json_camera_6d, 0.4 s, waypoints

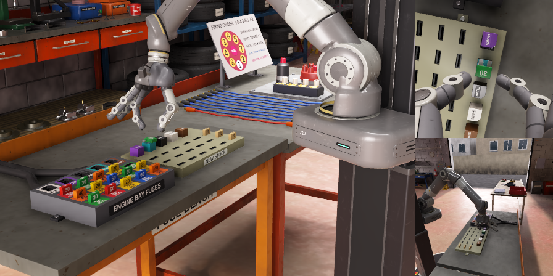R -161 -43 1831, -11 99 3, -91 -11 41, 39, tips 0 -32 176, 30 121 160, 0 30 178, -30 125 157. Base. Camera 563, -2 -96 -29
{"arm": {"position": [-0.161, -0.043, 1.831], "rotation": [-0.406, -0.020, -0.914, -0.908, -0.108, 0.406], "gripper": 0.039, "thumb": [0.000, -0.032, 0.176], "index": [0.030, 0.121, 0.160], "middle": [0.000, 0.030, 0.178], "ring": [-0.030, 0.125, 0.157]}, "base": [0.000, 0.000, 0.000]}

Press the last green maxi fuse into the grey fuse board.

{"arm": {"position": [-0.161, -0.033, 1.835], "rotation": [-0.512, -0.056, -0.857, -0.846, -0.139, 0.515], "gripper": 0.039, "thumb": [0.000, -0.032, 0.175], "index": [0.030, 0.124, 0.157], "middle": [0.000, 0.030, 0.178], "ring": [-0.030, 0.125, 0.157]}, "base": [0.000, 0.000, 0.000]}
